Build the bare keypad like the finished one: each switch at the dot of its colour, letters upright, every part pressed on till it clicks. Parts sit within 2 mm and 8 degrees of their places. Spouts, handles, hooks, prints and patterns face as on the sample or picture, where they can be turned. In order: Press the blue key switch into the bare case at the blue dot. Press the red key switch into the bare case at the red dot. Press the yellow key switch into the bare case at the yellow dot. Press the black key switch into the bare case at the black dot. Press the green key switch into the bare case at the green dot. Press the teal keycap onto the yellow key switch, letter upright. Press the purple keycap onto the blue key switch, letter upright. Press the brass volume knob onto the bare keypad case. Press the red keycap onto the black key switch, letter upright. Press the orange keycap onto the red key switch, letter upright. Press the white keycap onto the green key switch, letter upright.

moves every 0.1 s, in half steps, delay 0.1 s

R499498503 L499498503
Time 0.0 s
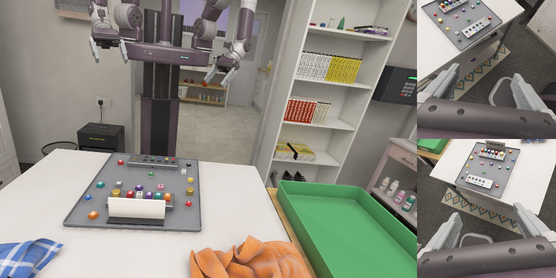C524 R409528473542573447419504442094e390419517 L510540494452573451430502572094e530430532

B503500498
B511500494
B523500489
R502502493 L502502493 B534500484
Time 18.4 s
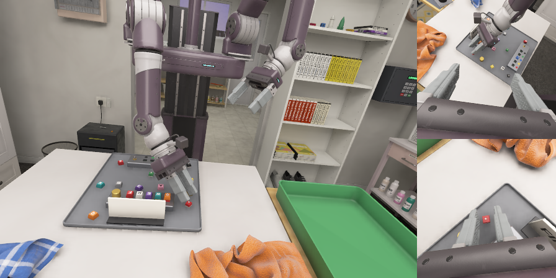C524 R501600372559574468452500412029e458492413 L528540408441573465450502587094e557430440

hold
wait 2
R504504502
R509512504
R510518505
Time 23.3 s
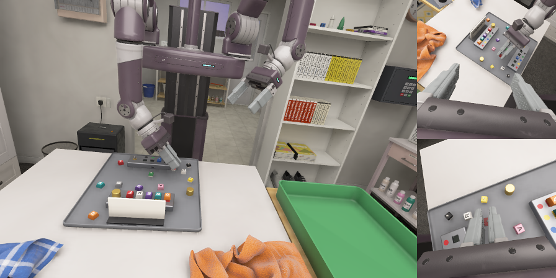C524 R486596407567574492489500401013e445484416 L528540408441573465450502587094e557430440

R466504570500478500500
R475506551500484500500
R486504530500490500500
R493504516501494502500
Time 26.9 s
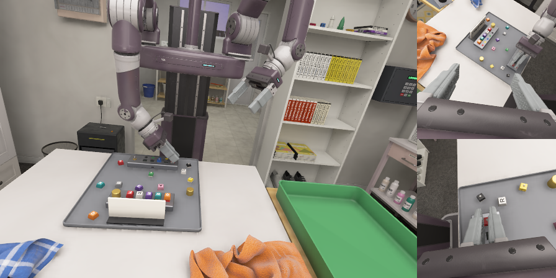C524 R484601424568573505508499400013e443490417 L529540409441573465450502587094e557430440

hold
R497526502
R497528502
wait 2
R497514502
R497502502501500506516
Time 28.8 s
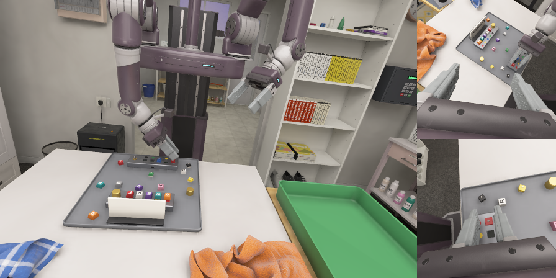C524 R483597425567574505508500400029e444486417 L528540408441573465450502587094e557430440

hold
hold
hold
hold
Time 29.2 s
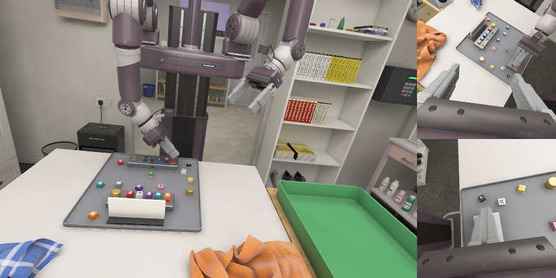C524 R483598424567574505508500400000e444486417 L528540408441573465450502587094e557430440

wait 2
R499504503
R499510503
R498512501
R498510501
R498512501
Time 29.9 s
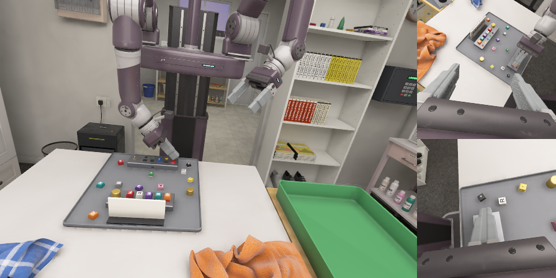C524 R483599425567574505508500400000e444487417 L528540408441573465450502587094e557430440

R498514501
R498518501
R498522501
hold
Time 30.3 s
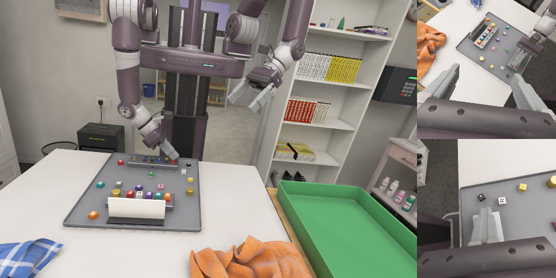C524 R483599424568574505508500400000e444488417 L528540409441573465450502587094e557430440

hold
R498512501
R498500501
R500488500500502504500
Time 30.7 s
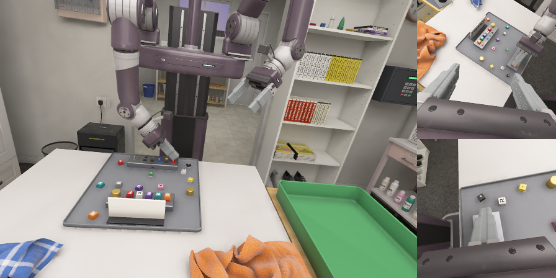C524 R483599424568573505508500400000e443488417 L529540409441573465450502587094e557431440

R503476493499506503500
R516476481499514503500
R528486469499522503510
R537496454499530503509
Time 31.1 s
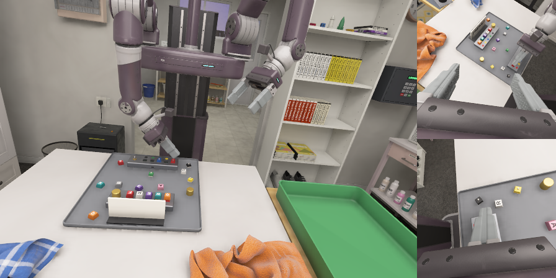C524 R485596422566575502503500400000e446484417 L528540408441573465450502587094e557430440

R540504447500534504504
R541510444500534504500
R539514448499534503508
R532514457499530503500
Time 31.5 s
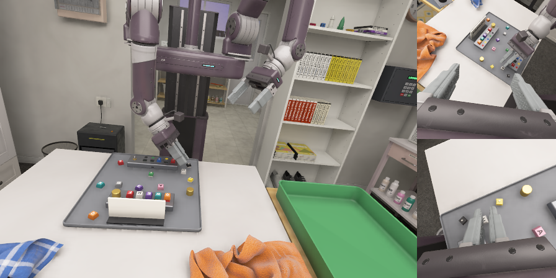C524 R494597411563577487480500402014e456483420 L528540408441573465450502587094e557430440

R524512466499524503507
R514510477499516503500
R509508488500508500500
R502504496
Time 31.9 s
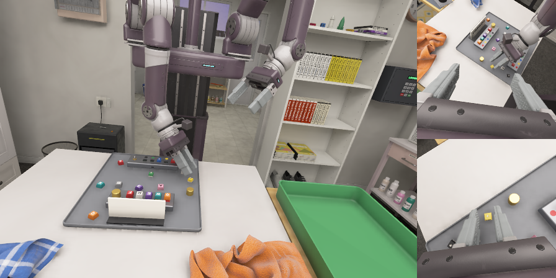C524 R500599404559578477463500407028e463486422 L529540408441573465450502587094e557430440

hold
hold
hold
R504506502
R507514503498502501500
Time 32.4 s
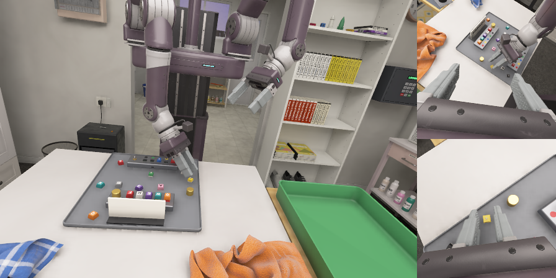C524 R500600403559577476462500407028e463486422 L528540408441573465450502587094e557430440

R507518503
R507518503500500500500
R502514503
R498508501
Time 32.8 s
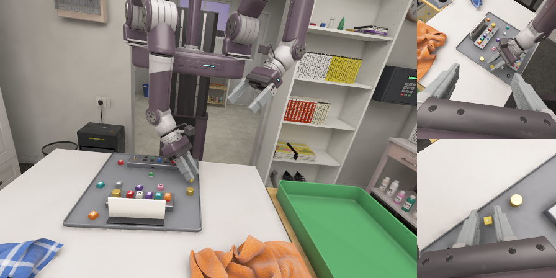C524 R502604403558578476461500408028e465490423 L529540408441573465450502587094e557430440

R498504501
hold
hold
R498498501500500500472
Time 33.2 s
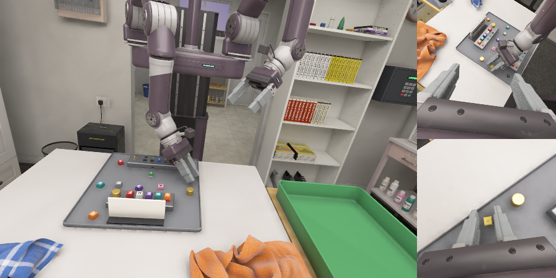C524 R502605403558578476461500408028e465492423 L528540408441573465450502587094e557430440

hold
hold
hold
hold
hold
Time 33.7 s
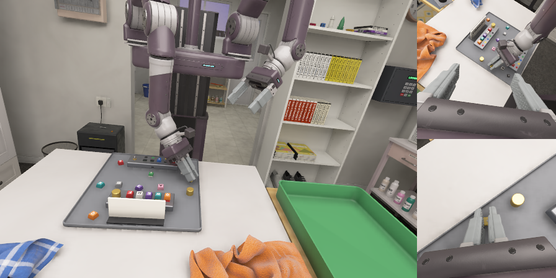C524 R502605403558578476461500408013e465491423 L528540408441573465450502587094e557430440

R494484506500498500500
R486470511500494500500
R467464523500486500500
R446466538500474500500
R427470549500466500500
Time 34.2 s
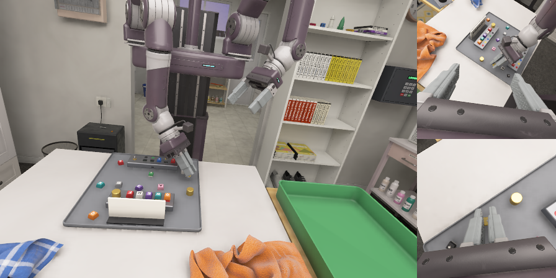C524 R499600406559578478466500406013e462486422 L529540408441573465450502587094e557430440

R419474555501464497500
R417482556501464497500
R424490552502464499500
R437498543501470502500
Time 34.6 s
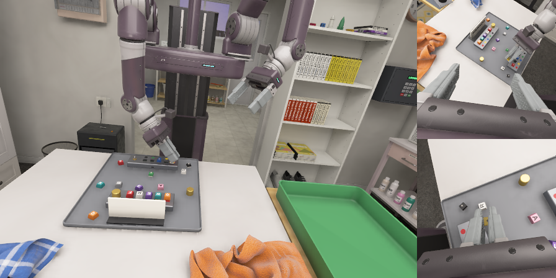C524 R482595416563577493490499401013e445481418 L528540408441573465450502587094e557430440

R454504533501478502500
R475506520500486500500
R487506510
hold
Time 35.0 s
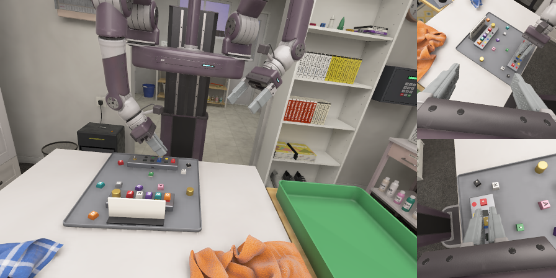C524 R472596423563578504507500400013e435482416 L528540408441573465450502587094e557430440

hold
R501500502
hold
R501500502
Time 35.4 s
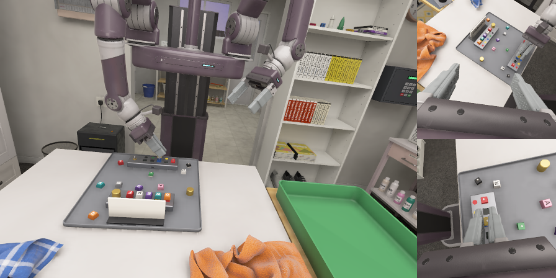C524 R472596423563578504507500400013e434482416 L528540408441573465450502587094e557430440

R509500504
R518502506
R520506506
R520510506
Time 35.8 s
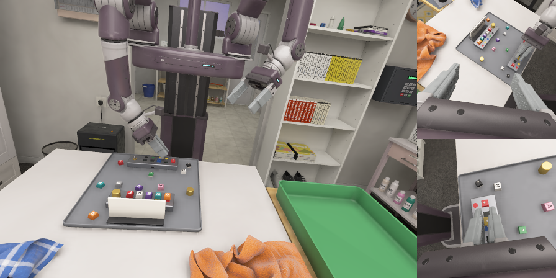C524 R474597423563578504507500400013e436483416 L528540408441573465450502587094e557430440

R514512508
R508512505
R501510502
R500508500
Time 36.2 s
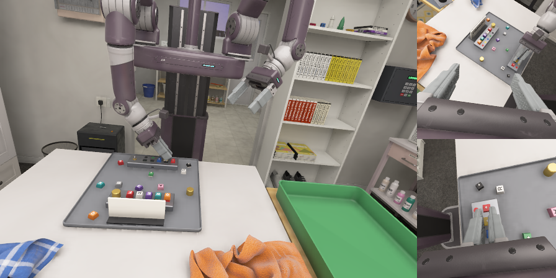C524 R477600424563578504507500400013e440486417 L528540408441573465450502587094e557430440

R498508501
R499506503
R498508504
R497510502
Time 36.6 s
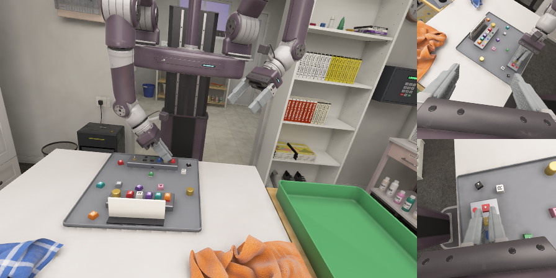C524 R477601424563578504507500400013e440487417 L529540408441573465450502587094e557430440

R498508501
R498510501
hold
R498512501
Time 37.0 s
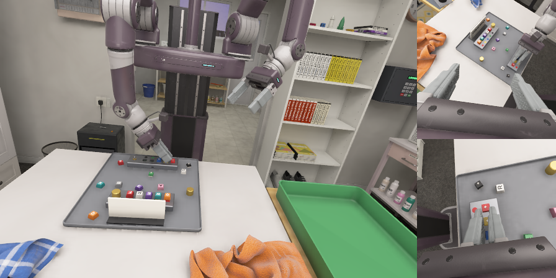C524 R477602424563577504507499400013e440488417 L528540408441573465450502587094e557430440

hold
hold
R498506501
R498500501501500502516
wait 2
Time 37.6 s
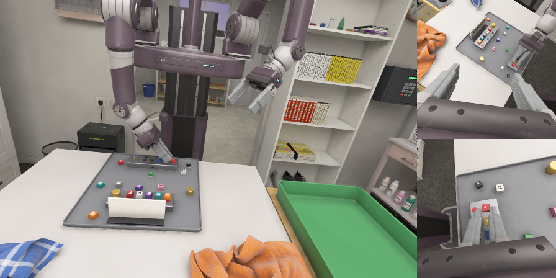C524 R477602424563577504507500400028e440488417 L528540408441573465450502587094e557431440

hold
R499496503
R502486503500498500500
R505476504501496502500
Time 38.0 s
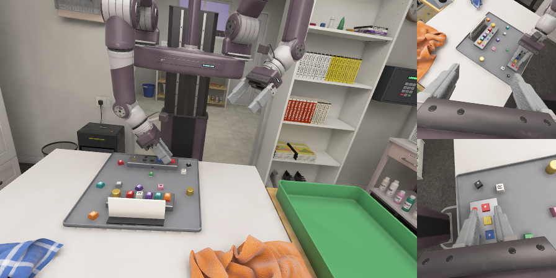C524 R477601424563578504507500400029e440488417 L528540408441573465450502587094e557430440

R518476506499488503500
R533482508498480501500
R544492511499472503500
R550498512499470503500
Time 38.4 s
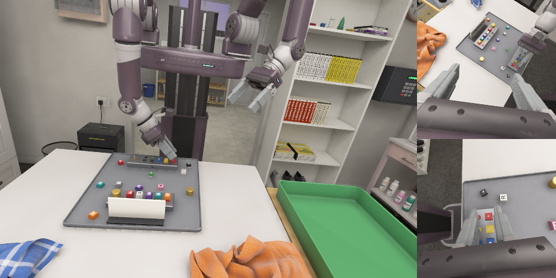C524 R482597425561579511518499402029e445483417 L528540408441573465450502587094e557430440

R550504512499468503500
R545508512501470502500
R537508510500476500500
R530508507500480500500
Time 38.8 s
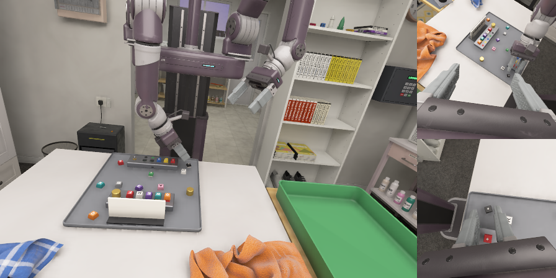C524 R493599427555580524539500408029e457483417 L529540408441573465450502587094e557430440

R519508505500486500500
R509506504
hold
R498500501
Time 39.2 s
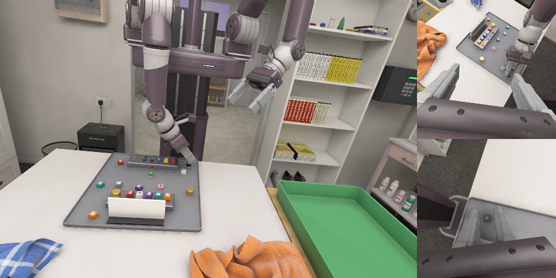C524 R497600428553580528547500412029e462485417 L529540408441573465450502587094e557430440

hold
hold
R501506506498498501500
R505514509
R505518509
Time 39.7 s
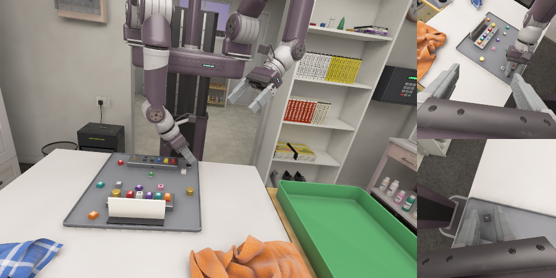C524 R497601428553580528547500412029e463486417 L528540408441573465450502587094e557430440

R504518507
R500514504
R498510501
R498504501
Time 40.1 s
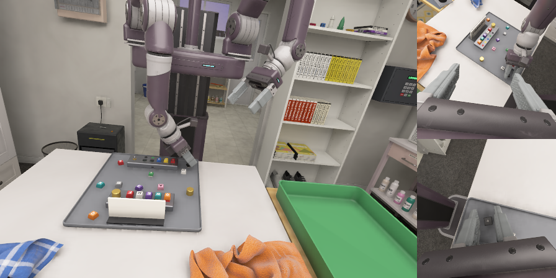C524 R498605429552580528547500412029e464489418 L529540408441573465450502587094e557430440

hold
R499498503500500500472
hold
hold
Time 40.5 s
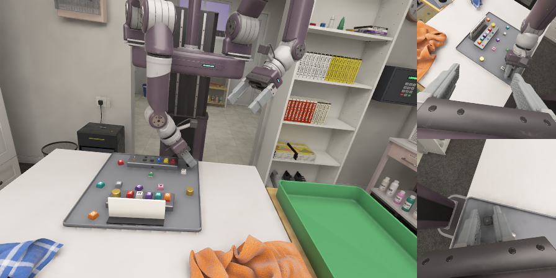C524 R498605429552580528547500412014e464490418 L528540408441573465450502587094e557430440

hold
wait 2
R496484500
R490468499500502500500
R470458497500508500500
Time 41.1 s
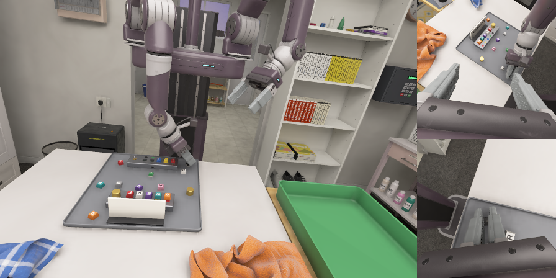C524 R498603429552581528547500412013e464489418 L529540408441573465450502587094e557430440

R447458495500514500500
R424464491500520500500
R407474487502524499500
R399486485502526499500e397490481 Le498500501
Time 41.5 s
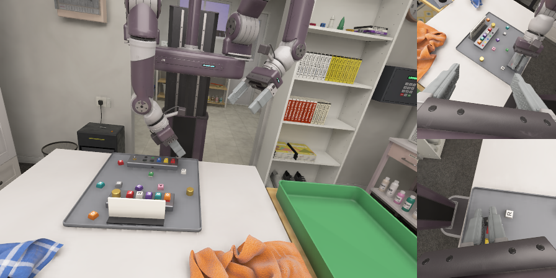C524 R485595427555580521536500407013e454481417 L529540408441573465450502587094e557430440

R399496485500526500500e392496489
R402500485500526500500e396502498
R409504486501524502500e401504507
R424508491501520502500e421506509
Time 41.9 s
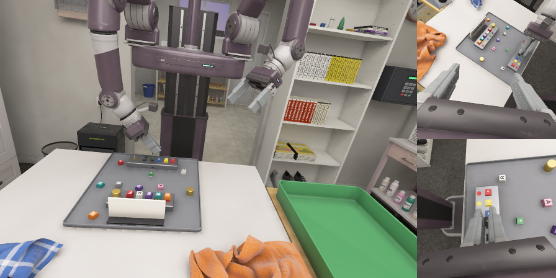C524 R464594423559580511518500402013e431479415 L528540408441573465450502587094e557430440

R442508493499516503500e440508509
R465506496498510501500e464506503
R485504498500504500500
hold
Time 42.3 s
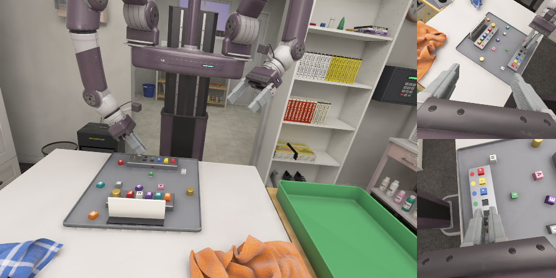C524 R453596421560580505508500400013e418481416 L528540408441573465450502587094e557430441

R498500501
hold
hold
R508500502
R517502504
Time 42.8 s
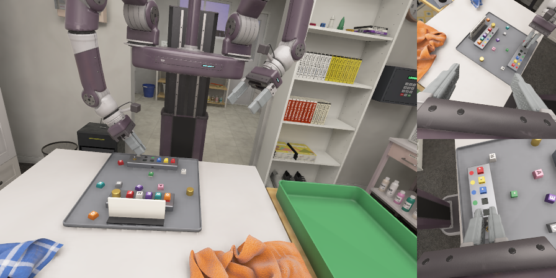C524 R453596421560580505508500400013e417481416 L528540408441573465450502587094e557430441

R520506506
R520510509498502501500
R514514508
R507516503500500500500
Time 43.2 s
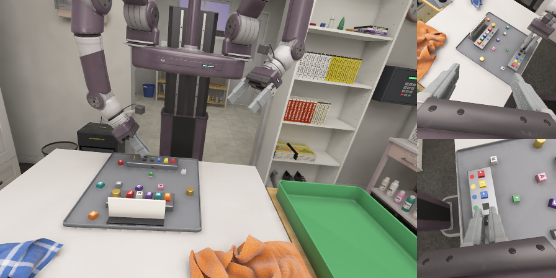C524 R457598422559580504508500400013e421482416 L528540408441573465450502587094e557430441

R501512502
R500508500
R501506502
R499506503
